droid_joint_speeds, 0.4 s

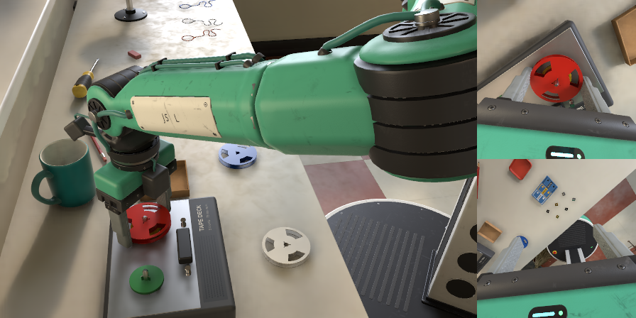R joints 114 6 -91 76 -67 97 -109, 573 72 359, 0 0 -100, 0 -100 0, 110. L joints 31 100 -50 111 91 -69 7, 398 581 66, 1 0 -100, -14 -99 0, 75. Torso joints 536. Camera 56 968 576, 34 -71 -62, -90 -44 1

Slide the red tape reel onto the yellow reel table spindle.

[0.00, 0.00, 0.00, 0.00, 0.00, 0.00, 0.00, 0.00, 0.00, 0.00, 0.00, 0.00, 0.00, 0.00, 0.00, 0.16, 0.000]
